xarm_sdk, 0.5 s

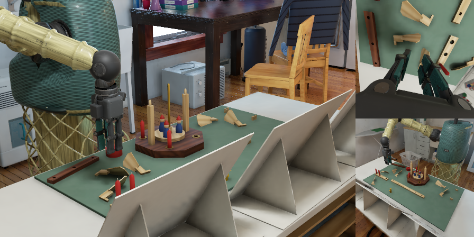R 719 -474 140, -1 1 -100, 100 -7 -1, 30. Base. Camera 1743 -1377 702, -61 72 -34, 77 64 -2
arm.set_servo_cartesian([718.8, -473.6, 139.9, -179.4, -0.3, 86.0])
arm.set_gripper_position(226)
base.move(0.0, 0.0, 0.0)

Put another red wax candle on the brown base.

arm.set_servo_cartesian([823.4, -493.8, 124.5, -179.8, 0.1, 86.0])
base.move(0.1, 0.0, 0.0)
